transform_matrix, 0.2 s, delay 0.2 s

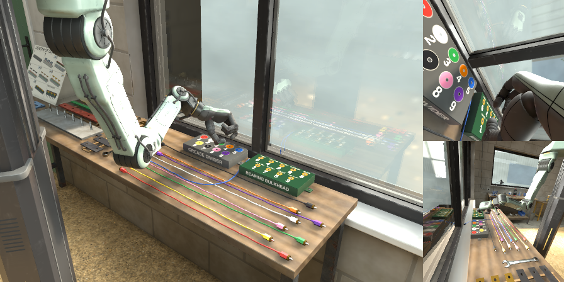R 526 372 111, 36 -55 -75, 89 43 11, 12, tips 22 34 128, 24 78 131, 8 52 89, -14 48 80. Base. Camera 182 -883 742, 19 88 -44, 98 -21 0
matrix: -0.262 0.895 0.361 0.526 0.714 0.432 -0.551 0.372 -0.649 0.114 -0.753 0.111; gripper: 0.012; thumb: 0.022 0.034 0.128; index: 0.024 0.078 0.131; middle: 0.008 0.052 0.089; ring: -0.014 0.048 0.080
base: 0.000 0.000 0.000

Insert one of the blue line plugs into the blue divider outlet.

matrix: 0.135 0.989 0.055 0.516 0.944 -0.112 -0.309 0.329 -0.300 0.093 -0.949 0.095; gripper: 0.010; thumb: 0.022 0.035 0.129; index: 0.024 0.077 0.131
